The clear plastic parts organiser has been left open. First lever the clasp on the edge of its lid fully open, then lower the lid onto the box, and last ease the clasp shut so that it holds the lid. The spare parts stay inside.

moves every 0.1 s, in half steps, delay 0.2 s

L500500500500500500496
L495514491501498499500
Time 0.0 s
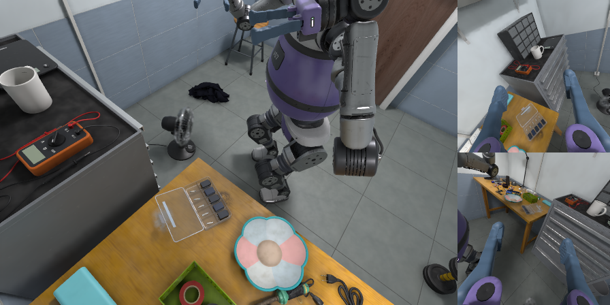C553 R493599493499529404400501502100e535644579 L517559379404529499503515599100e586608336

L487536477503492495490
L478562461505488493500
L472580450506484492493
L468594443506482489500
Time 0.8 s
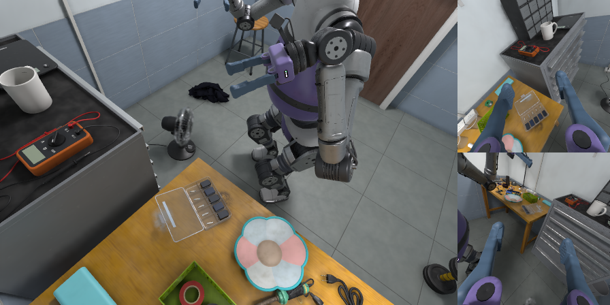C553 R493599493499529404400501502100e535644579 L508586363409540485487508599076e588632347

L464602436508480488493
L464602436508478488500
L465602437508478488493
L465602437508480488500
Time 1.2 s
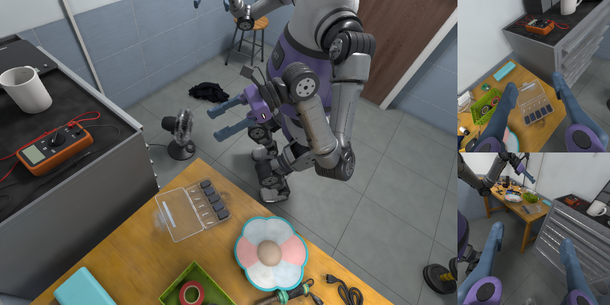C553 R493599493499529404400501502100e535644579 L500608349417549475473504596062e595643355

L465602437509480489493
L464602439509478489500
L464598439508480488494
L462592448508484488500
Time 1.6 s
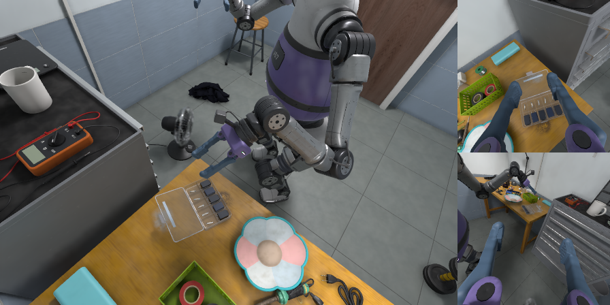C553 R493599493499529404400501502100e535644579 L492634333428560465456500590048e596648360

L461582460508490488497
L467564473506496489500e466500504
L474542483505500493500
L484524491502500496500
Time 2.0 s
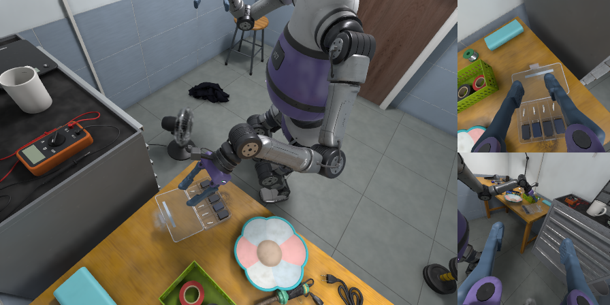C553 R493599493499529404400501502100e535644579 L485651324437568463450500586039e591649361

L490512495501500499500
L495506497501500499500
hold
hold
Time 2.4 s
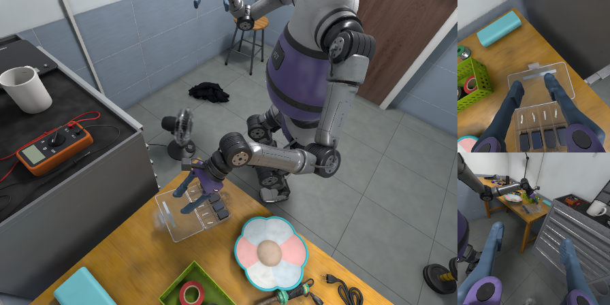C553 R493599494499529404400501502100e535644579 L482656323439570464450500586039e587649361

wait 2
L483508493505500493500e480480483
L467518484509500484500e458462468
L459522478513500478500e442452469
L459524478513500478500e436450474
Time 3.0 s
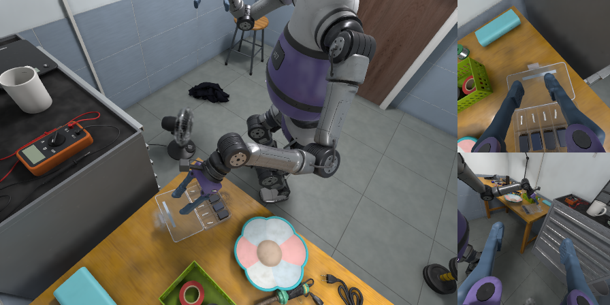C553 R493599494499529404400501502100e535644579 L479658321442574466450500586039e582644358

L464522478512500481500e437456487
L470522481509500484500e441468500
L475520487506500492500e460480501
L483518493e483488496
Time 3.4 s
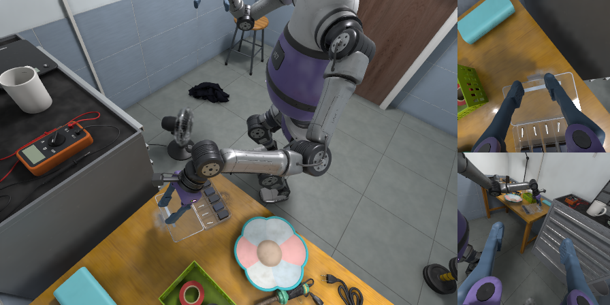C553 R493599493499529404400501502100e535644579 L470663316455585473449500586039e568635355

L490514495500500500500e496492496
L495510497e499494496
hold
hold
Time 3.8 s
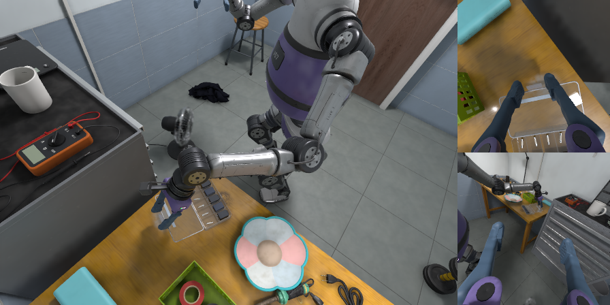C553 R493599493499529404400501502100e535644579 L467666315457587475449500586039e566633354

hold
L500500500500500500486
hold
hold
hold
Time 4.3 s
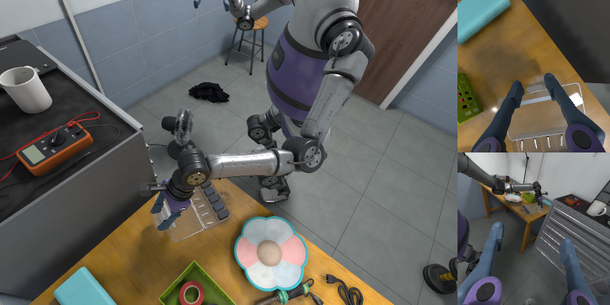C553 R493599494499529404400501502100e535644579 L467667315457587475449500586034e566633354

hold
L500498500502500496500
L500494500505500490500
L501490501508500488500
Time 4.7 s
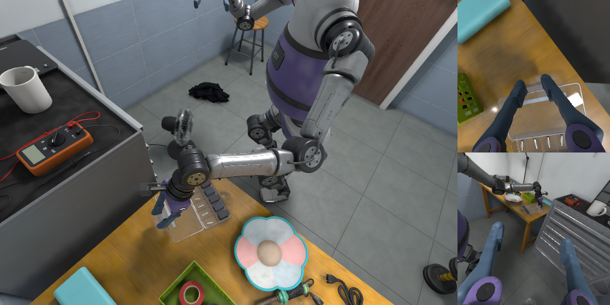C553 R493599493499529404400501502100e535644579 L467667315457587475449500586027e566633354

L503490500508500485500
L503490500509500484500
L503488503511500482500
L504488504511500482500
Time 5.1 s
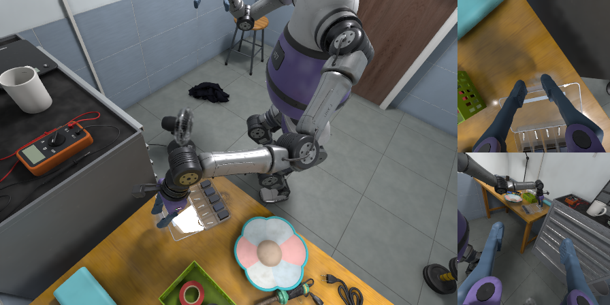C553 R493599493499529404400501502100e535644579 L467665315468593481449500586027e559628354

L503488503509500484500
L504490502509500484500
L504490502509500484500e469458501
L505490503509500484500
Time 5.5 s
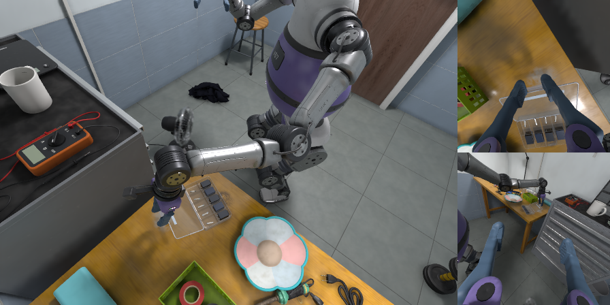C553 R493599493499529404400501502100e535644579 L468663315479597487450500586027e553623355

L506490500509500486500
L504492504509500486500
L504492504508500488500
L503494503505500493500
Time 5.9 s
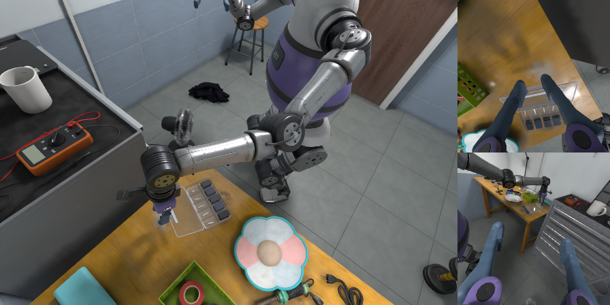C553 R493599493499529404400501502100e535644579 L469661316491599495450500586027e545614357

hold
hold
hold
L504492502497500505500
L511480506492500510500
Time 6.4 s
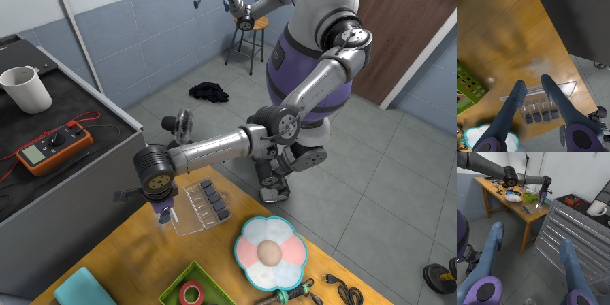C553 R493599493499529404400501502100e535644579 L470660316495600498450500586027e541609358

L523470511491500514500
L532464517490500519500e584544459
L543464524487500525500e603540456
L551466530484500527500
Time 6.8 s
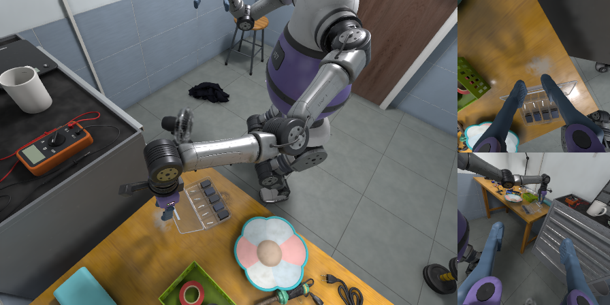C553 R493599493499529404400501502100e535644579 L473655318486599492450500586027e556619351

L558474534483500529500
L560482534484500527500
L562496536486500526500e616518485
L559508536484500527500e609532504
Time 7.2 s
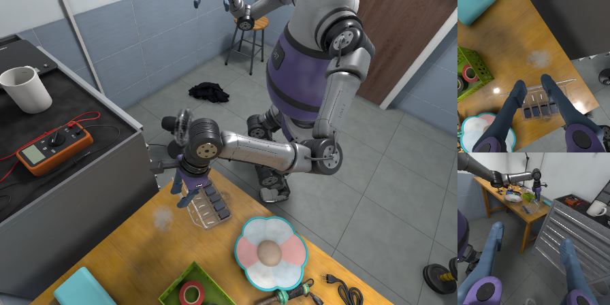C553 R493599494499529404400501502100e535644579 L483648324468593481449501586028e575624345

L556520536484500527500e607540520
L555532534484500527500e604546535
L551544530484500527500e602554551
L547552525486500526500e597558566
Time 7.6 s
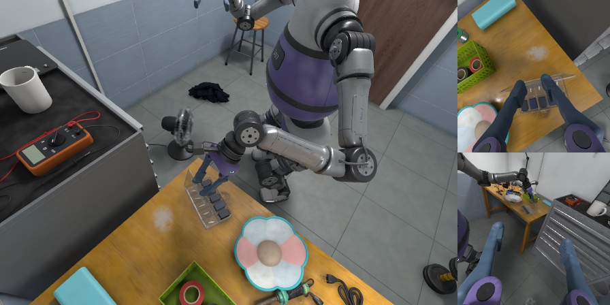C553 R493599494499528404400501502100e535644579 L496648332449580469449501586027e600630345

L539552519487500522500e579548567
L530550513492500515500
L521546508495500507500
L514540506e517536549
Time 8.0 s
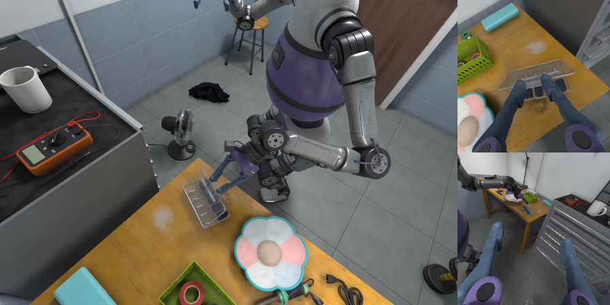C553 R493599493499529404400501502100e535644579 L506657338434564462450500587027e621641357

L510534499499498501500e492576596
L506528500500498500500e464602643
L504524504501500499500e453582631
L501520504e461548591
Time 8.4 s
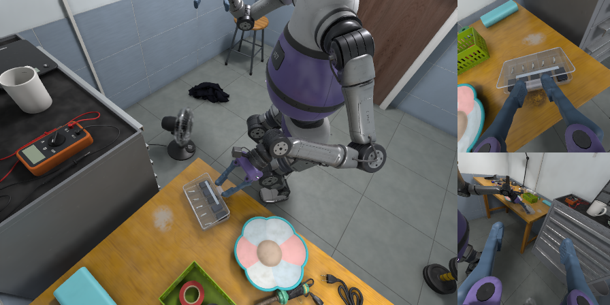C553 R493599493499529404400501502100e535644579 L510666339432561460450500586027e625651372

L501514501e473526557
L500508503e478516538
L500506503e486510526
L500504500e491506516
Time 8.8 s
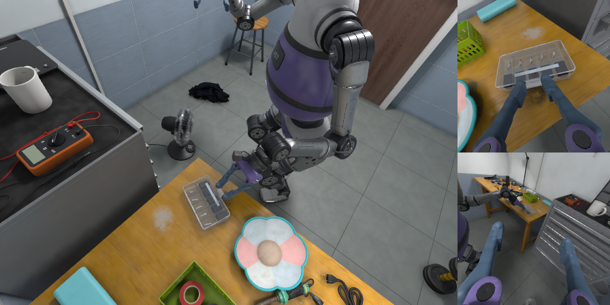C553 R493599493499529404400501502100e535644579 L511670340432561460450500586027e617664393

L500502500e494504508
Le497502503
hold
hold
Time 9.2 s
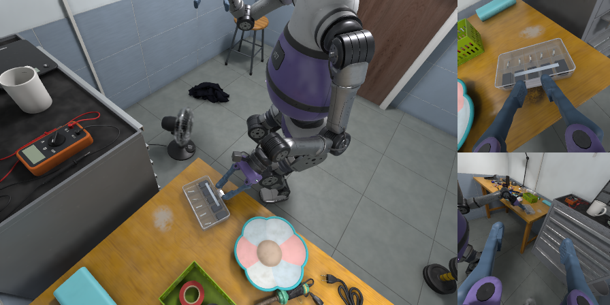C553 R493599494499529404400501502100e535644579 L511671340432562460450500586027e615665398

hold
L499502499501502499500
hold
L499504499501502499500
L500506500
hold
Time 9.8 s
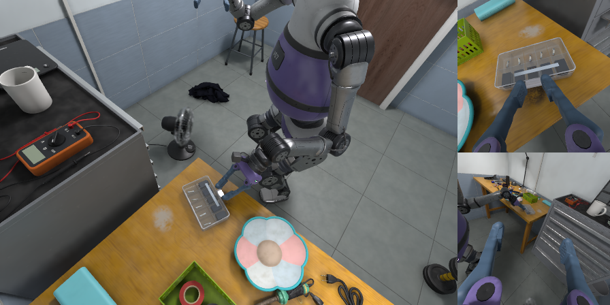C553 R493599493499529404400501502100e535644579 L510672340432562461450500587027e614665397

L500504500
L500504500
hold
L500502500
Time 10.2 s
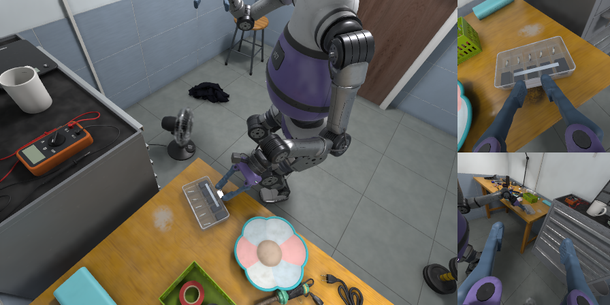C553 R493599493499529404400501502100e535644579 L510673340432563462451500587027e615665396

L500504500
hold
L500502500500500500509
L500502500
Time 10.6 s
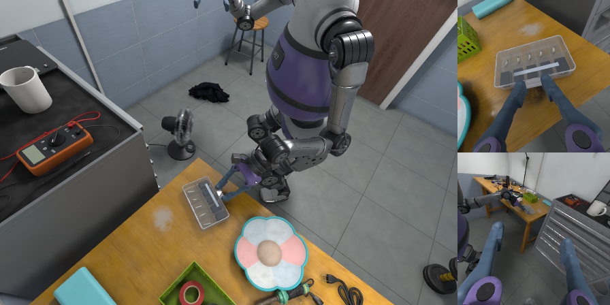C553 R493599493499529404400501502100e535644579 L510673340432563462451500587027e615665397

hold
hold
L500498500499500499500
L501484501492508491500
